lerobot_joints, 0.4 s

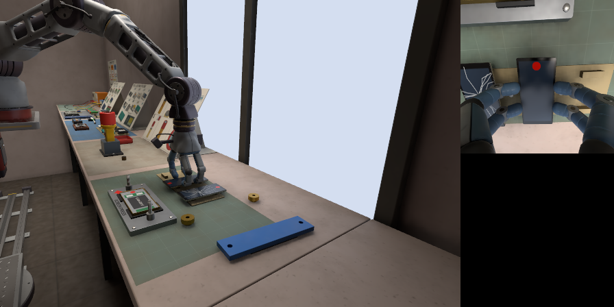R joints 54 67 62 0 50 -143, 679 -588 13, 1 0 -100, 3 100 0, 47, tips 18 -32 132, 18 31 131, -18 31 131, -18 -31 131. Torso joints 465. Base. Camera 377 -1211 290, 57 78 -27, 81 -59 3
{"j1.pos": 54.3, "j2.pos": 67.3, "j3.pos": 61.9, "j4.pos": 0.2, "j5.pos": 50.3, "j6.pos": -142.5, "grip.pos": 37, "thumb_x.pos": 18.4, "thumb_y.pos": -32.0, "thumb_z.pos": 131.6, "index_x.pos": 18.4, "index_y.pos": 31.2, "index_z.pos": 130.7, "middle_x.pos": -18.4, "middle_y.pos": 30.9, "middle_z.pos": 131.1, "ring_x.pos": -18.4, "ring_y.pos": -31.3, "ring_z.pos": 131.3, "t1.pos": 464.6, "forward.pos": 0.0, "left.pos": 0.0, "turn_left.pos": 0.0}

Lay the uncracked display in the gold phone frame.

{"j1.pos": 54.6, "j2.pos": 64.5, "j3.pos": 63.1, "j4.pos": 0.2, "j5.pos": 52.0, "j6.pos": -140.0, "grip.pos": 26, "thumb_x.pos": 18.4, "thumb_y.pos": -29.6, "thumb_z.pos": 131.3, "index_x.pos": 18.4, "index_y.pos": 24.4, "index_z.pos": 128.8, "middle_x.pos": -18.4, "middle_y.pos": 24.1, "middle_z.pos": 129.1, "ring_x.pos": -18.4, "ring_y.pos": -26.1, "ring_z.pos": 129.3, "t1.pos": 464.6, "forward.pos": 0.0, "left.pos": 0.0, "turn_left.pos": 0.0}
